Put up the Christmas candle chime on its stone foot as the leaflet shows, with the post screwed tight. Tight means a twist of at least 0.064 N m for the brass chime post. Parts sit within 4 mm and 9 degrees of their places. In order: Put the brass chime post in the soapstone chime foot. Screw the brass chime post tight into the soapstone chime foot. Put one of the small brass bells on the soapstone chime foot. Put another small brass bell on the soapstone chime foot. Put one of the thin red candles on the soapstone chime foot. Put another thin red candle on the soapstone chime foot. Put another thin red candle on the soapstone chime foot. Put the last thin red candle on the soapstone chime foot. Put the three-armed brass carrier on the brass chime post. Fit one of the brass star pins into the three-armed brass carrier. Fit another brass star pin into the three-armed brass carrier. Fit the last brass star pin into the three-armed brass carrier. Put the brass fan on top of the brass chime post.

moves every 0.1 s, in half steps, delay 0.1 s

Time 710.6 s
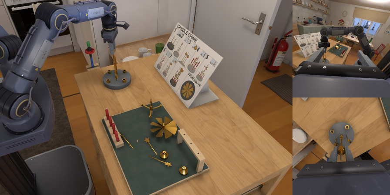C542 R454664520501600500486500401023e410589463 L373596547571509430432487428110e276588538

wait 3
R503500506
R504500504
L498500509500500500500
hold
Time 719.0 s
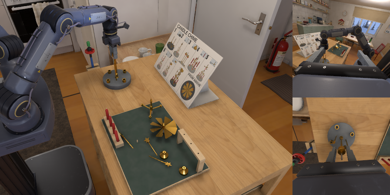C542 R455670519501600500561499421032e414591462 L373596547571509430431487428110e276587538

R502500504500462500500
hold
R499500504
hold
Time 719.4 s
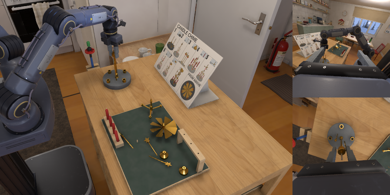C542 R455669520501600500581499441032e416591460 L373596547571509430431487428110e276587538

R502502504500500500497
hold
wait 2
R499500504499500501497
hold
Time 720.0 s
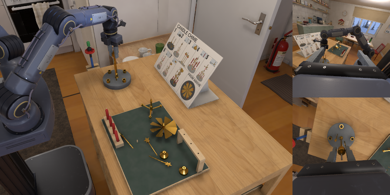C542 R455670519501600500581499441029e417591460 L373596547571509430431487428110e276587538

R500500506500500500497
hold
R500500506500500500497
L498502511499500499500
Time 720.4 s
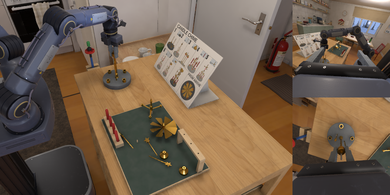C542 R455670519501600499581499441024e417591460 L373596546571510430431487428110e276587538

R500500506500526500500
R500500506500570500500
R500500506501600499500
R500500506501608499500
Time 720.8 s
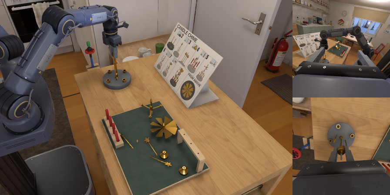C542 R455670519500600499556499417023e415591461 L373596546571509430431487429110e276587538

R500500506500610500500e489470476
R500500506500610500500
R500500506501610499500
R499500504501610499497
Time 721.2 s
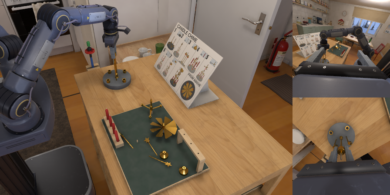C542 R455670519500600500465500407023e409590465 L373596547571509430431487429110e276587538

R499500504500608500500
R502500504500608500500e489476482
R500500503500610500500
R500500503500610500500 L496502510
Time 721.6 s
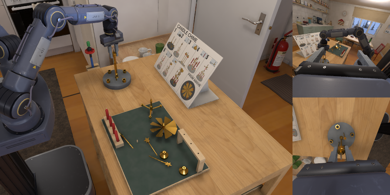C542 R455670520500600500411500453023e406590468 L373596547571509430431487429110e276587538

R500500503500608500500
R499502501501608499500e488478484
R497502503501610499500
R497502503500610500500
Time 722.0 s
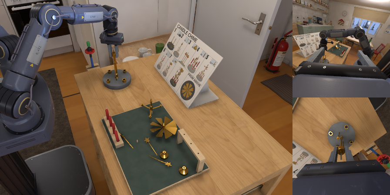C542 R455670520501600500406501534023e401591471 L373596547571509430431487429110e276588538

R497502503500612500500
R496502502500610500500
R494502503500608500500e488484492
R494502503500610503500
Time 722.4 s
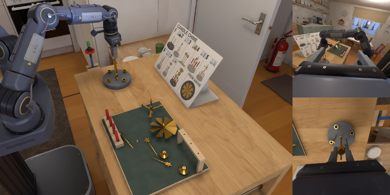C542 R456670519501600500463500593023e396593475 L373596547571509430431487429110e276588538

R496502504500608503500
R496502504500610500500
R495502506500610500500e490488496
R495502506501608501500e491490498
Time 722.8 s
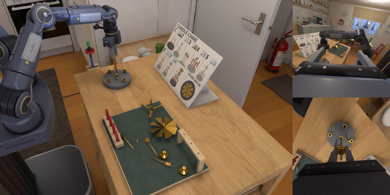C542 R455670519501600500545500589023e392596478 L373596547571509430431487429110e276588538

R495502506501608501500
R496502507500608500500
R496502507500610500500
R496502507501610501500
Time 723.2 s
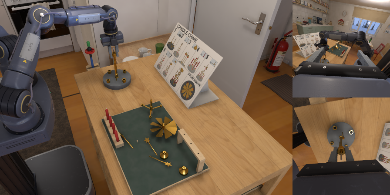C542 R455670519501600499596500527023e389599482 L373596546571509430431487429110e276587538

R496502507503584500500e497490494
R496502507501540499500e500482489
Re506476484
hold
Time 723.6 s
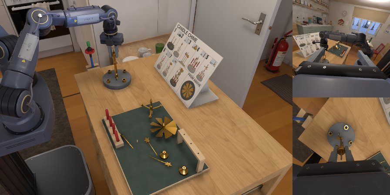C542 R455670519501600500597499478023e386602484 L373596546571509430431487429110e276588538

hold
R497502506499498501509
hold
R497502506500498500500
hold
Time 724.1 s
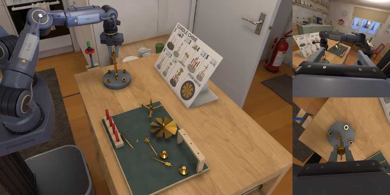C542 R455670519500600500597500477023e387602484 L373596546571509430431487429110e276587538

R500500506
hold
R503500503500474500500
R500500503500430500500
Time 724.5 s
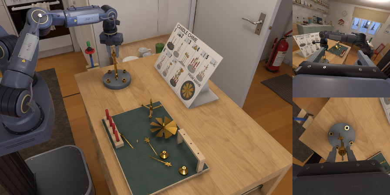C542 R455670520500600500598500478032e386602484 L373596547571509430431487429110e276587538

R500500503497400500500
R502500504497392500500e523460466
R502500504500392500500
R502500504500390500500
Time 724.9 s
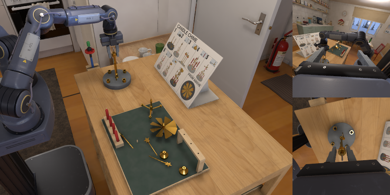C542 R455670519500600499590500543032e389599482 L373596547571509430431487429110e276587538

R502500504499390499500
R500500506499392499500e527460462
R502500504499390501500
R502500504499390501500
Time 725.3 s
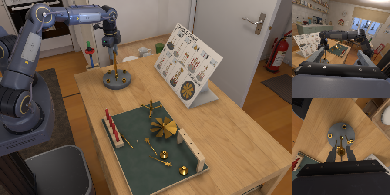C542 R455670520501600500529500596032e392595478 L373596547571509430431487429110e276587538

R502498504500390500500
R500500503499392499500e526462456
R502500504499388499500
R502500504497390500500
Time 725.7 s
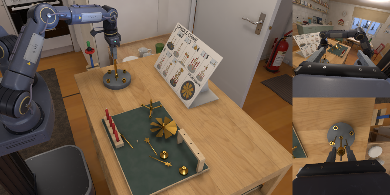C542 R455670519501600500439500580032e397592474 L373596546571509430431487429110e276588538

R502500504499390501500
R500500506500392500500e532466451
R502500504499390499500
R500500503499392499500
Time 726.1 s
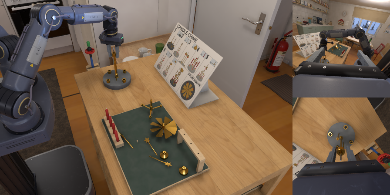C542 R455670520500600500402500518032e401591471 L373596546571509430431487429110e276588538

R502498504499390501500
R502500504499390501500
R500500506500390500500e532470448
R500500506500390500500
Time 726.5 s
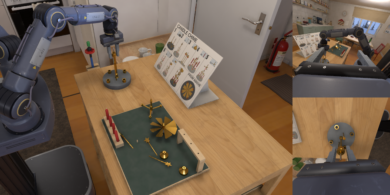C542 R455670519500600500420500440032e407590467 L373596547571509430431487429110e276588538

R502500504499392499500
R503502503499388499500
R500502503500392500500
R499500504499392501500
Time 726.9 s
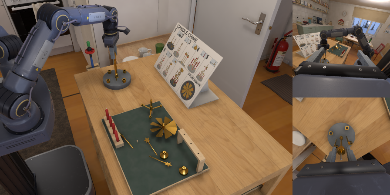C542 R455670519501600500493500400032e411590464 L373596547571509430431487429110e276587538

R500500506497392500500e532480448
R500500506500392500500
R502500504500416500500
R503500503500460500500
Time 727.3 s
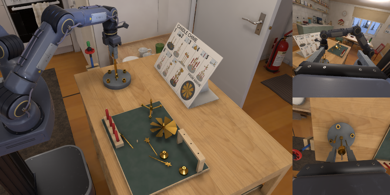C542 R455670520500600500569500427032e416591461 L373596547571509430431487429110e276587538

hold
hold
R500502506500502500497
hold
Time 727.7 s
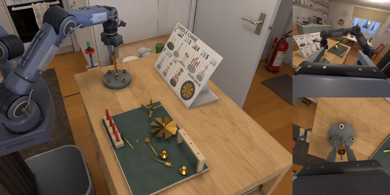C542 R455670519500600500581500441032e417591460 L373596547571509430431487429110e276587538

hold
hold
R500500503500500500497
hold
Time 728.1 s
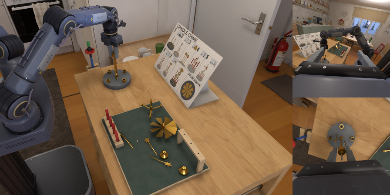C542 R455670520501600500580500440029e417591460 L373596547571509430431487429110e276587538

R500500506500500500497
hold
R500500506500500500497
hold
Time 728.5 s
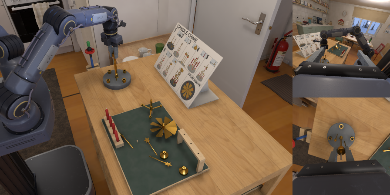C542 R455670519501600500580500440024e417591460 L373596546571509430431487429110e276587538

R500500506500506500500
R500500506500546500500
R500500506500588500500
R500500506500606500500
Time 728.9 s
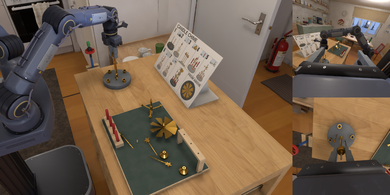C542 R455670519500600500563500423023e416591461 L373596546571509430431487429110e276587538

R500500506500608500500e489472476
R500500506500608500500
R500500506501610499500
R500500506501610499500
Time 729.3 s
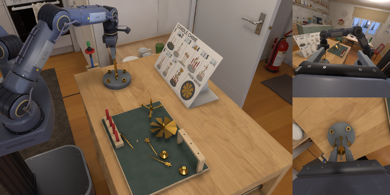C542 R455670519500600500486500401023e411590464 L373596547571509430431487429110e276587538

R500500503500610500500
R500500503500608500500e489476482
R500500503500610500497
R500500503500610500500
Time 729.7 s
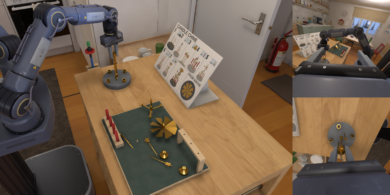C542 R455670520501600500417500444023e406590467 L373596547571509430431487429110e276587538

R500500503500608500500
R499500501500610500500
R497500503500610500500e488478486
R497500503500608500500
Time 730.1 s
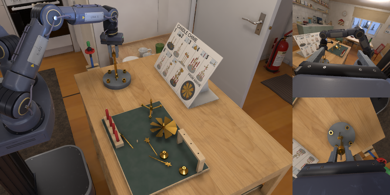C542 R455670520500600500403500524023e402591471 L373596547571509430431487429110e276588538

R497500503500610500500
R497500503500610500500
R496500502500608500500e487484491
R494500503500608500500
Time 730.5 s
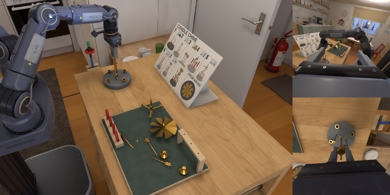C542 R456670520500600500453500588023e397593475 L373596547571509430431487429110e276587538

R496500504500612500500
R496502504500610500500
R495502506500610500500
R495502506501610501500
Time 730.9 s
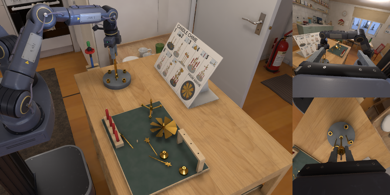C542 R456670519501600500535500594023e392596478 L373596547571509430431487429110e276588538

R495502506501608501500e493490496
R496502507501608501500e491492498
R496502507500610500500e496492496
R496502507500608500500e497490494
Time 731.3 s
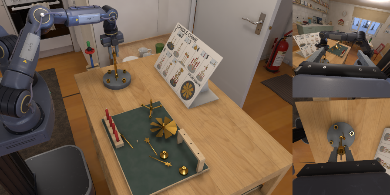C542 R455670519500600500593500537023e389599482 L373596546571509430431487429110e276587538

R496502507503602500500e497490494
R496502507501564499500
R496502507500524500500
hold
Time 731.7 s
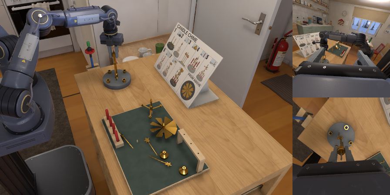C542 R455670519501600500598499478023e386602485 L373596546571509430431487429110e276588538

hold
R497500506500498500509
hold
hold
hold
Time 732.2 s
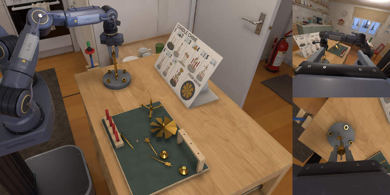C542 R455670519500600500597500478030e386602485 L373596547571509430431487429110e276588538

R502502504500490500500
R502502504500452500500
R502500504500412500500
R502500504499396499500
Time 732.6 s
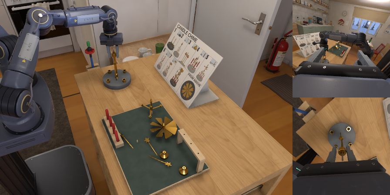C542 R455670520500600500600500503032e387601484 L373596547571509430431487429110e276587538

R502500504497392500500e523460466
R502500504497392500500
R502500504500390500500
R502500504500388500500
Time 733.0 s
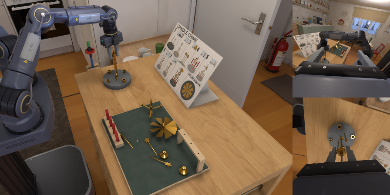C542 R455670520501600500565500576032e390598481 L373596547571509430431487429110e276587538

R502500504497392500500e528460461
R502498504497392500500
R499500504499392501500
R500500503500390500500e529460453
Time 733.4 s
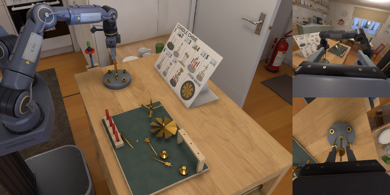C542 R455670520500600499487501599032e394595477 L373596547571509430431487429110e276587538

R502500504500392500500
R502498504500390500500
R502500504499392499500
R502500504497392500500
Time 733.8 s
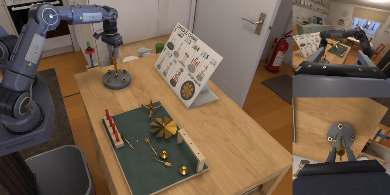C542 R455670519500600500418500557032e398592473 L373596547571509430431487429110e276587538

R502500504497390500500e533468452
R500500506500390500500
R500500506500392500500
R502500504499390499500
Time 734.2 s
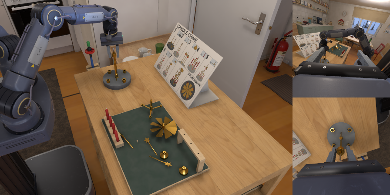C542 R455670520500600500403500477032e403590470 L373596547571509430431487429110e276587538

R502500504497390500500e533474449
R500500503499390501500
R502500504500392500500
R502500504500390500500
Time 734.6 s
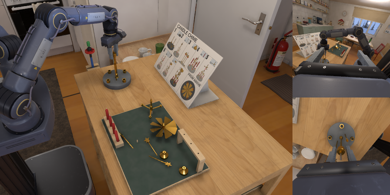C542 R455670519500600500452500413032e408590466 L373596547571509430431487429110e276587538

R499500504497388500500
R502500504499392499500e533478446
R502502504500390500500
R500502506499392501500
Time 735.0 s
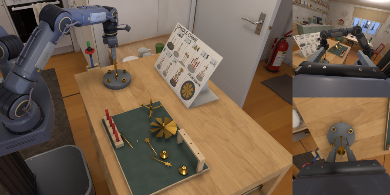C542 R455670519501600500533499406032e413590463 L373596547571509430431487429110e276587538

R502500504499398501500
R502500504500438500500
R500500503500480500500
R499500504
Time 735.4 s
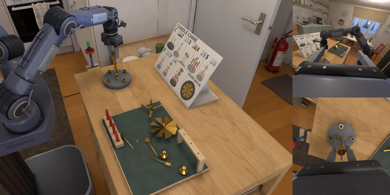C542 R455670519500600500580499441032e417592460 L373596547571509430431487429110e276587538

hold
R502502504500502500497
hold
R502500504500500500500
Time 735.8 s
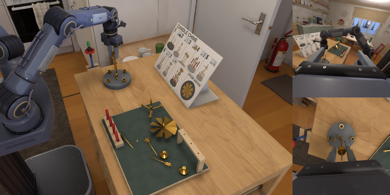C542 R455670519500600500580500440032e417592460 L373596547571509430431487429110e276587538

R500500506500500500497
hold
R502500504500500500497
hold
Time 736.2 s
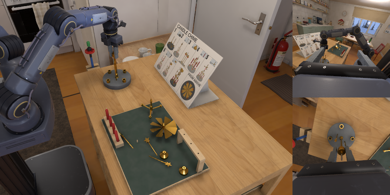C542 R455670519501600500580499440024e417592460 L373596546571509430431487429110e276587538

R499500504500500500497
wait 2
R500500506500506500500
R500500506500546500500e501472466
R499502504500588500500
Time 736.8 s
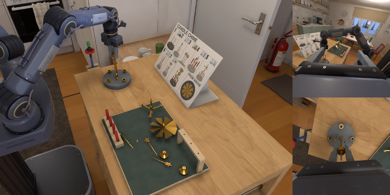C542 R455670519500600500576500436023e416591461 L373596547571509430431487429110e276587538

R499502504500608500500
R499502504500610500500
R500502506500610500500
R499502504500608500500e488472478
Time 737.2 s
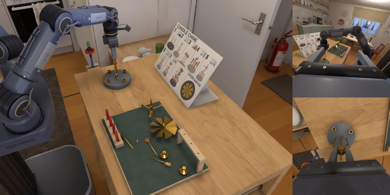C542 R455670519500600500517500401023e413590463 L373596547571509430431487429110e276587538

R499500504500610500500
R500500506500610500500
R502502504500610500497
R500502503500610500500
